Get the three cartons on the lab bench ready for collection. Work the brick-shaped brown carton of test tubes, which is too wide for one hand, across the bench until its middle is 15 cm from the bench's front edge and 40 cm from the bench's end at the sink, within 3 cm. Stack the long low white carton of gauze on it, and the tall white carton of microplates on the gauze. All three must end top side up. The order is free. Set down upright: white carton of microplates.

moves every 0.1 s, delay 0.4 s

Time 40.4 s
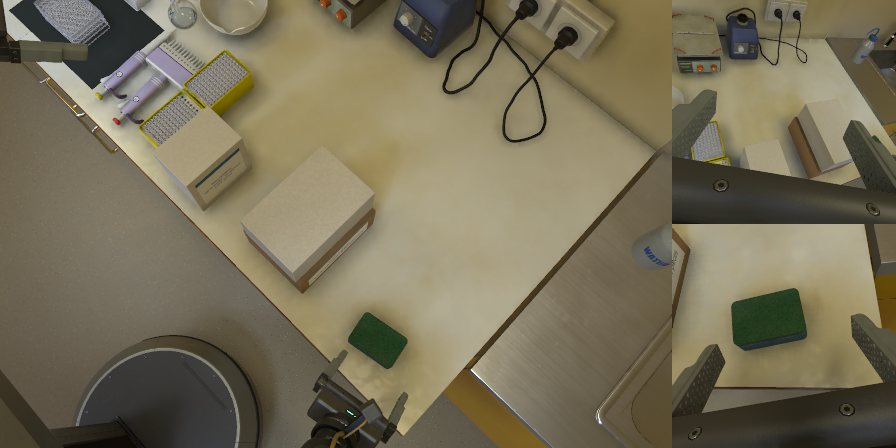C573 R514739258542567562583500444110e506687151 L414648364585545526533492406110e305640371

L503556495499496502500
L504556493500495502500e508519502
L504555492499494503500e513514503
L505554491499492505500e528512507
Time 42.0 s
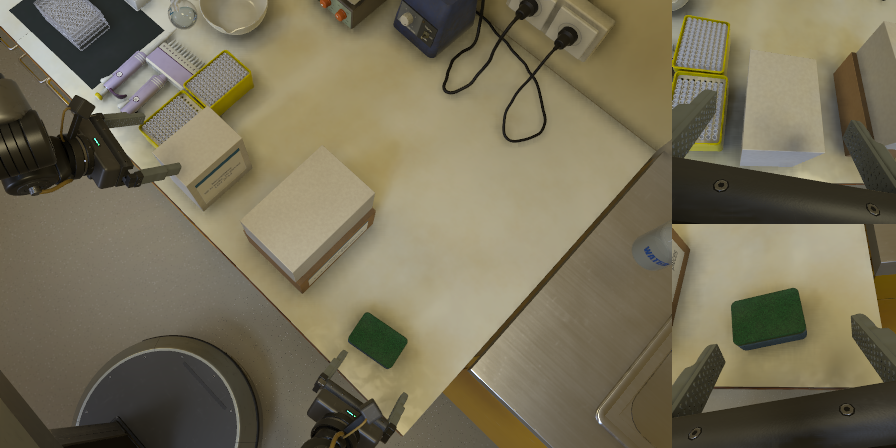C573 R514739258542567562583500444110e506687151 L422715352564562546562495421110e371637369

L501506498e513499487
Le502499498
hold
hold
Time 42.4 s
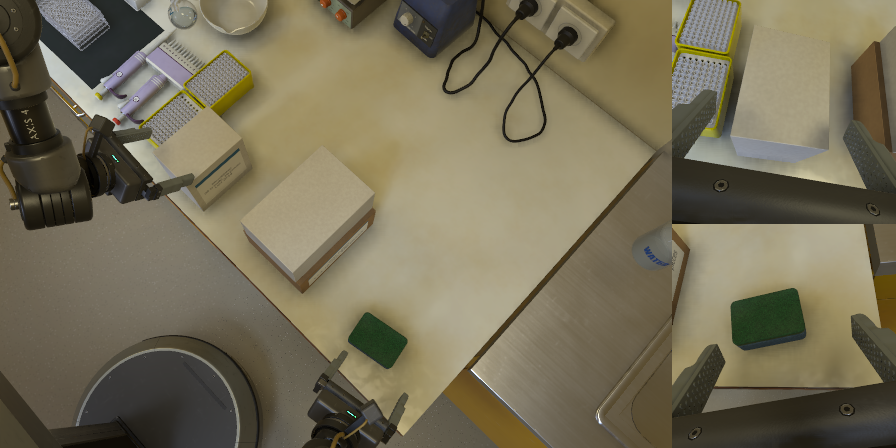C573 R514740258542567562583500444110e506687151 L425724349553566553571499429110e404629345

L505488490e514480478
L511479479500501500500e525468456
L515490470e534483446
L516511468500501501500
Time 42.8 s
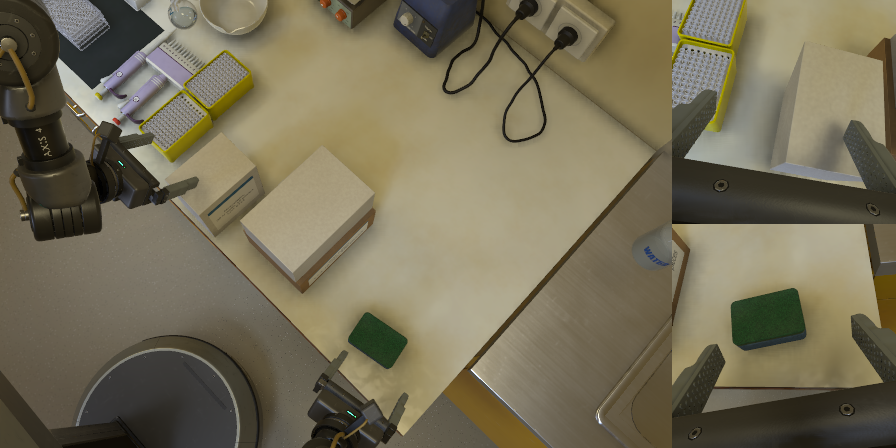C573 R514739258542567562583500444110e506687151 L425725349552566554572500431110e405629345

L517524483
L516528502
L515528515
L514526517
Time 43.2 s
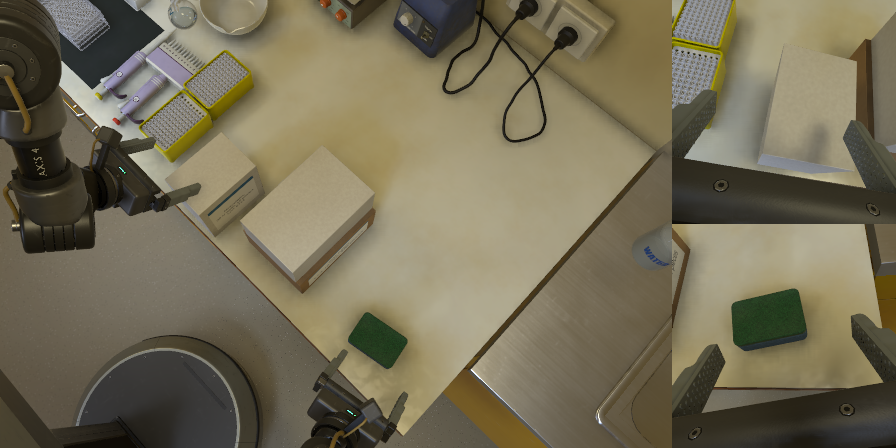C573 R514739258542567562583500444110e506687151 L428720342552567553571500430110e413622331

L515523514e478523537
L513521511e474524537
L509513508
hold
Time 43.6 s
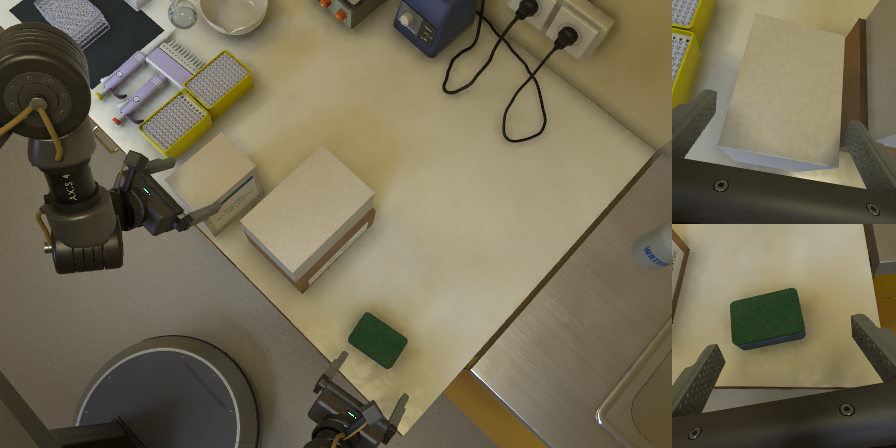C573 R514739259542567562583500444110e506687151 L436732341552567553571500430110e413634335

L500500501
L499500499500500499460
L499500499500500500460
L500500499500500500460
